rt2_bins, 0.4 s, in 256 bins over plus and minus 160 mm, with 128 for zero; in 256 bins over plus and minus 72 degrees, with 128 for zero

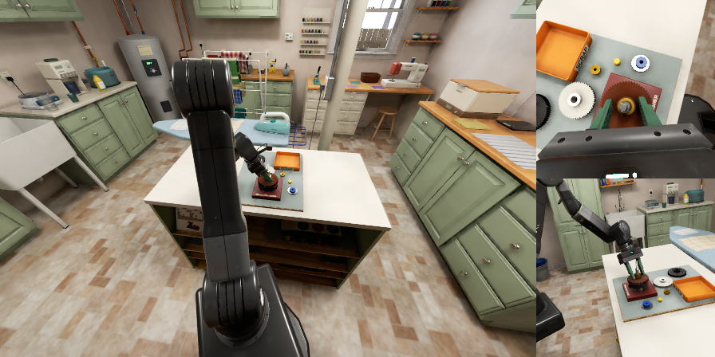R 513 -252 104, -4 -49 -87, -100 8 0, 46. Camera -90 -30 669, 70 -26 -67, -35 -94 0

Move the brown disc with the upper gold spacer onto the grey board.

0 128 128 128 128 128 128 255
